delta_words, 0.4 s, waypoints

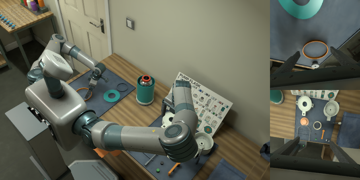R 216 1004 701, 0 100 0, 73 0 -69, 128. L -343 1322 1215, -43 90 5, -10 0 -100, 128. Base. Camera 1393, 1 73 68, 100 -1 0

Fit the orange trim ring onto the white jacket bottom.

R right 0 L left 6 down 46 away 1 tipaway 0 B500500500
